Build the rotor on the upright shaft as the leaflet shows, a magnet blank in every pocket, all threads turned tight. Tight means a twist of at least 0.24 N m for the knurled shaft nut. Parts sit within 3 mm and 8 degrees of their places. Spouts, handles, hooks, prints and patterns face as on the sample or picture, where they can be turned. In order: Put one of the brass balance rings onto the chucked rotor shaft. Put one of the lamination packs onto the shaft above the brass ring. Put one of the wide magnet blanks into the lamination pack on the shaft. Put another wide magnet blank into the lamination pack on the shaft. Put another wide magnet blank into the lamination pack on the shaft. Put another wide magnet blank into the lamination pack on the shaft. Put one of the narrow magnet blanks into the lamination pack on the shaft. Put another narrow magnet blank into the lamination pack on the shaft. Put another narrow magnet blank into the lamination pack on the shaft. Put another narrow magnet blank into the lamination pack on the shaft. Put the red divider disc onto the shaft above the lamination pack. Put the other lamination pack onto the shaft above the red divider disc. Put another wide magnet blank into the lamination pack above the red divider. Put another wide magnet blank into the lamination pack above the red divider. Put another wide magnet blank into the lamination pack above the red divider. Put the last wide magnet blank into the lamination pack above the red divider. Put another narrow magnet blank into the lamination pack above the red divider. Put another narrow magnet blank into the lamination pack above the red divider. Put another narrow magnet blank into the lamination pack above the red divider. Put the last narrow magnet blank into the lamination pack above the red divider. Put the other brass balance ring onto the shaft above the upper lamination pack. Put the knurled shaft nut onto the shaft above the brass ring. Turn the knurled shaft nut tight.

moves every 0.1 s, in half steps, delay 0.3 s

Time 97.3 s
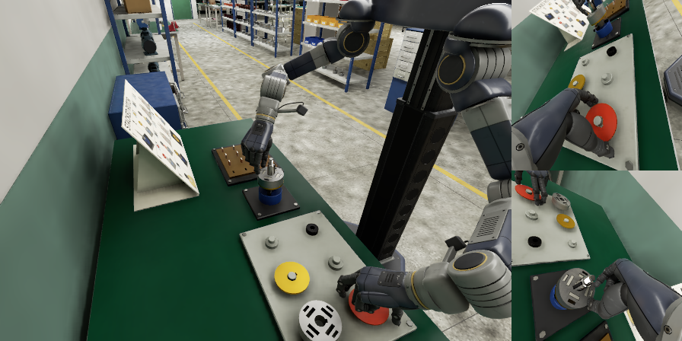C535 R500614417499600500457499410013t515527624i515567625m507544570r490541564l479540556e517576518 L555637323500600500581500441091t515507625i524400626m506400625r490460566l478461560e633591353

R477498569499470508500m500500502
R476512577502466510500m500500502
R474518577502466510500e529498562
R476522577502466510500e530498558
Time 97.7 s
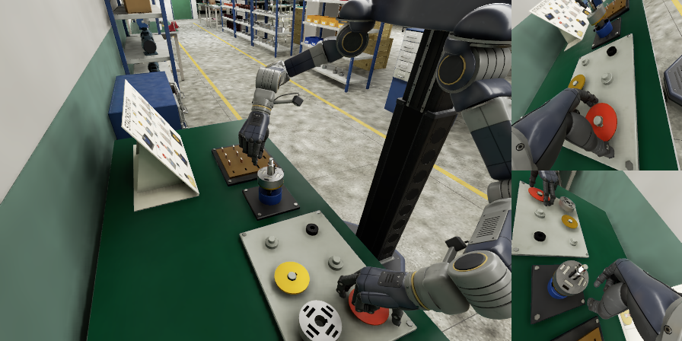C535 R497609425495600500468498405013t515527624i515567625m506543572r490540566l478539559e517574524 L555637323500600500581500441091t515507625i524400626m506400625r490460566l478461560e633591353

R474524575500466510500e533502549
R476528573502466510500
R476532573502466510500
R477536571502466510500
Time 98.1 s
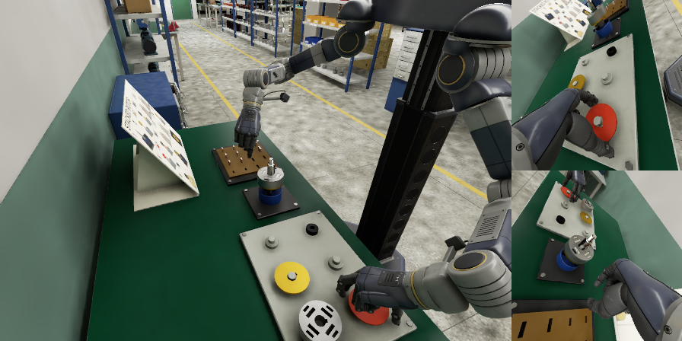C535 R491614441488599498493497400013t515527624i515567625m506543574r490540566l478540559e524574538 L555637323500600500581500441091t515507625i524400626m506400625r490460566l478461560e633591353

R479538566502468510500
R481542558502470510500
R485542545501472508500e509508505
R492536526501480506500e502504500
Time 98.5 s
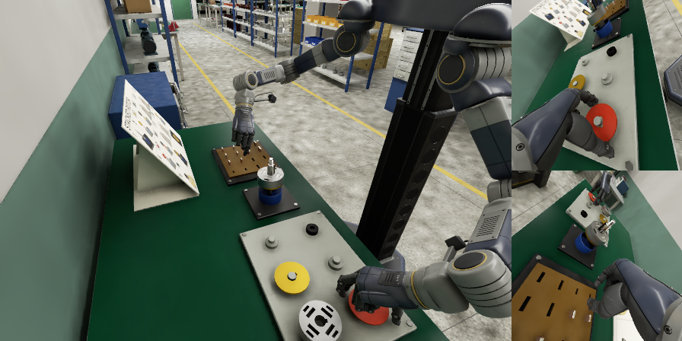C535 R485621456481598495518498402013t515527624i515567625m506543574r490540566l478540559e531576545 L555637323500600500581500441091t515507625i524400626m506400625r490460566l478461560e633591353

R498526511501490504500
R501514504
hold
hold
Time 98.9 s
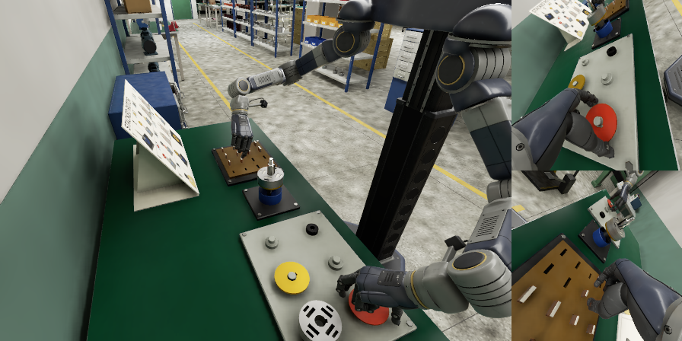C535 R482629464478597492535500406013t515527624i515567625m506543574r490540566l478540559e534578547 L555637324500600500581500441091t515507625i524400626m506400625r490460566l478461560e633591353

R502498500
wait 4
R502514502
R502526502t500503500i500496500
R502526500t500504500i500495500
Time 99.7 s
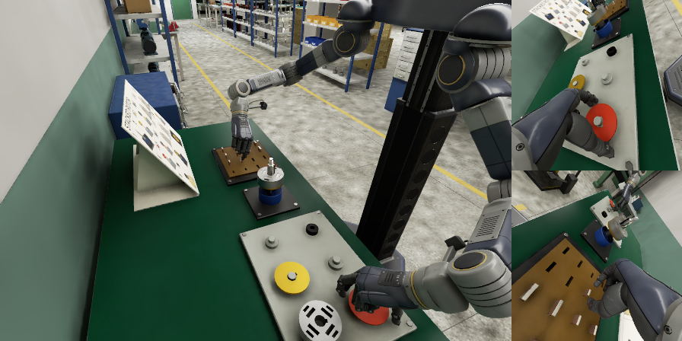C535 R482631464477597492535500406013t515527624i515567625m506543574r490540566l478540559e534579547 L555637323500600500581500441091t515507625i524400626m506400625r490460566l478461560e633591353

R502516500
Rt500503500i500495500
R502502502t500503500i500496500
Rt500503500
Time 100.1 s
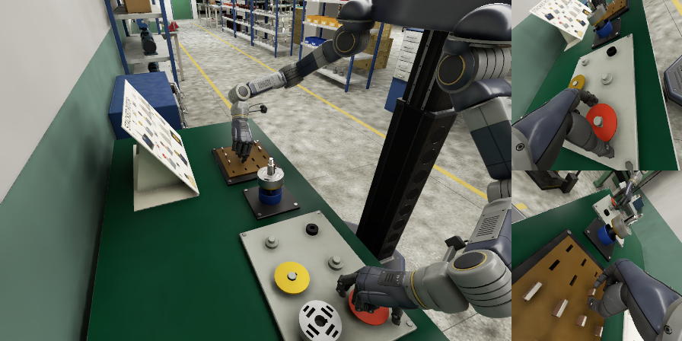C535 R482635464477597492535500406009t515530624i515564625m506543574r490540566l478540559e535581546 L555637323500600500581500441091t515507625i524400626m506400625r490460566l478461560e633591353

Ri501496499
Rt501508498i502490497m500500498r500500498l501500499
R500498502t502513495i503485494m500500497r500500497l501500497
R500488502t502512496i502488496m500500497
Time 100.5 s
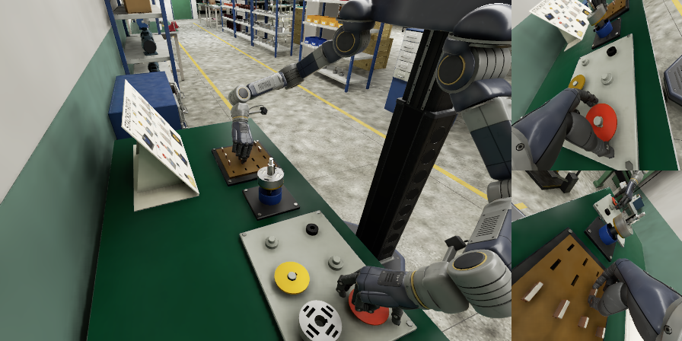C535 R482636464477597492535500406004t515532624i515560626m506543574r490540566l478540559e535581545 L555637323500600500581500441091t515507625i524400626m506400625r490460566l478461560e633591353

R502474500500498500500t501506498i501494498m500500497r500500497l501500498
R505456495500492500500t500504499i500496499m500500497r500500497l500500498
R512442486500484500500i500495498m500500497l500500498e476470500
R525438467500476500500m500500497r500500497l500500498e464466490
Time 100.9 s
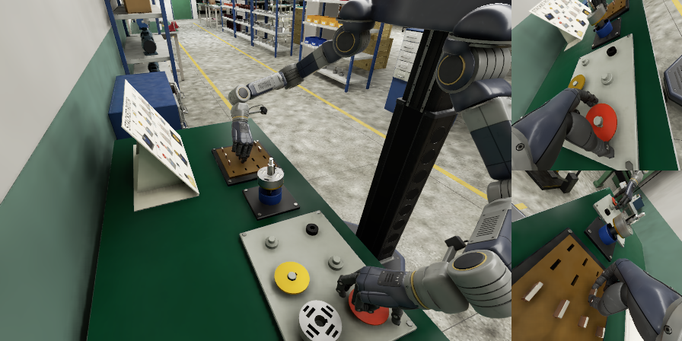C535 R482635464477597492535500406002t515534624i517558625m506543571r490540563l479540557e535581546 L555637323500600500581500441091t515507625i524400626m506400625r490460566l478461560e633591353

R538442447500468500500m500500497l500501498e458470477
R546448435500464500500e455476463
R549454431500462500500t501506499m500501498r499501499l500501499e454476455
R551460429500462500500e455478447
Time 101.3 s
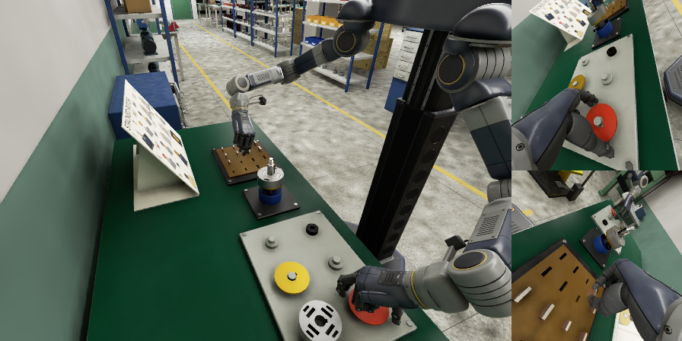C535 R485624460478597489546500411003t515533624i516558625m506544568r490540560l479540554e531576545 L555637324500600500581500441091t515507625i524400626m506400625r490460566l478461560e633591353

R551464429500462500500e458482440
R551468427500464498500t501506498r500502499e458480434
R553474426500464498500e461480427
R551480429498464500500e469484424
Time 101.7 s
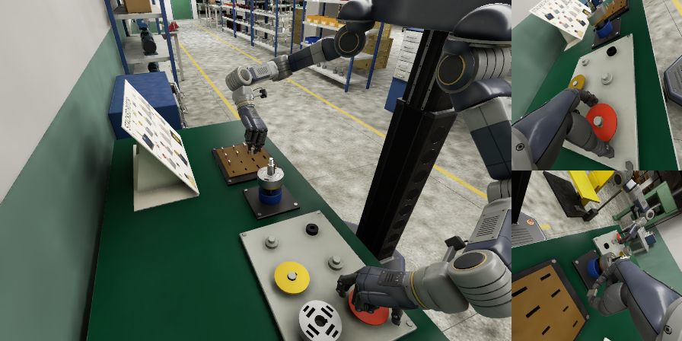C535 R495614445482597484569501427004t515533624i516558625m506545565r490541558l478541553e521570536 L555637323500600500581500441091t515507625i524400626m506400625r490460566l478461560e633591353

R546490434498468500500e476486427
R533506456498478500500e487498445
R519520479500488500500
R507516495
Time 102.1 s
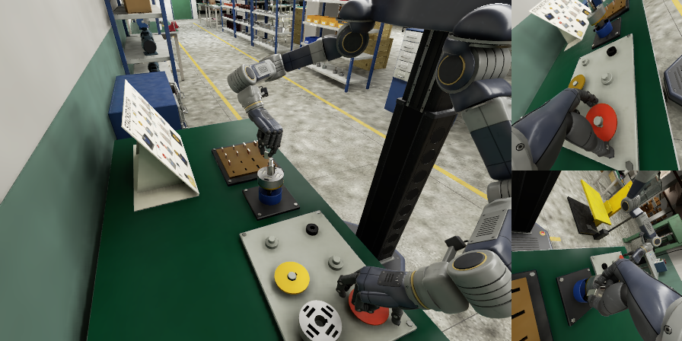C535 R506608428488597480586500449004t515533624i516559625m506545565r490543557l478541552e513566521 L555637323500600500581500441091t515507625i524400626m506400625r490460566l478461560e633591353

hold
R501500504498500500500i501495499
hold
hold
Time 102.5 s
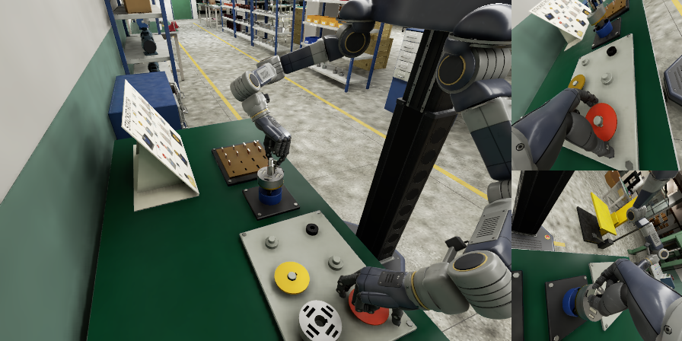C535 R511611421490597479591500459004t515533624i516559625m506545565r490543557l478541552e511566513 L555637323500600500581500441091t515507625i524400626m506400625r490460566l478461560e633591353

hold
hold
hold
R500498500502500498500
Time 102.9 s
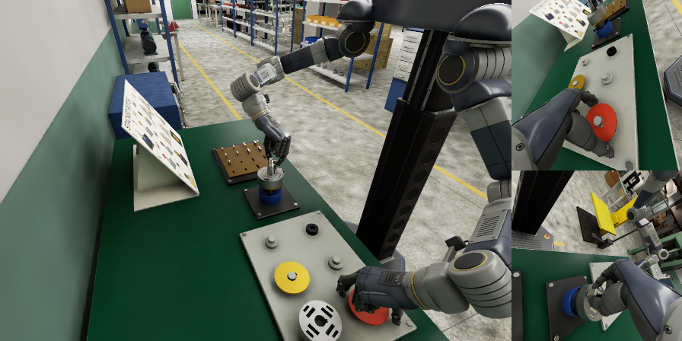C535 R511611422490597478591500459004t515533624i516559625m506545565r490543557l478541552e511567513 L555637323500600500581500441091t515507625i524400626m506400625r490460566l478461560e633591353

R500500500501500496500
R500502500
R500504502
R501506504
R503506504
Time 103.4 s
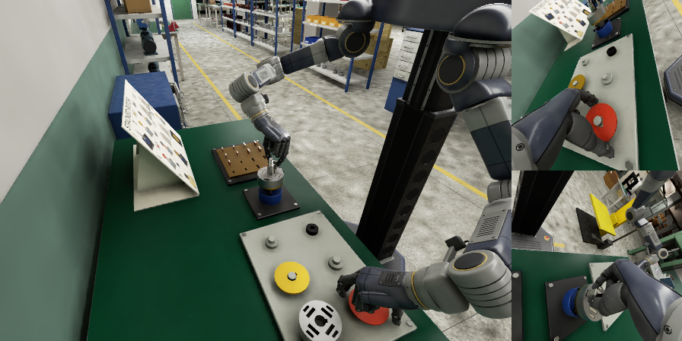C535 R511611421492597479591499459004t515533624i516559625m506545565r490543557l478541552e511567512 L555637323500600500581500441091t515507625i524400626m506400625r490460566l478461560e633591353

R502504502
hold
hold
hold
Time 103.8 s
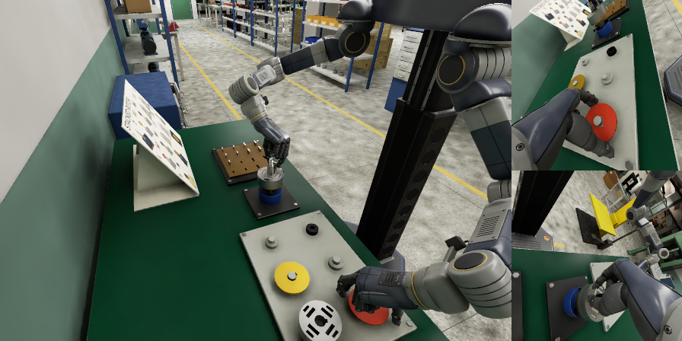C535 R511612421492597479591499459004t515533624i516559625m506545565r490543557l478541552e511567512 L555637323500600500581500441091t515507625i524400626m506400625r490460566l478461560e633591353

R501502504
R501504504t500504499
R500504502t500501500i500498500
R500502502t500499500i500501500
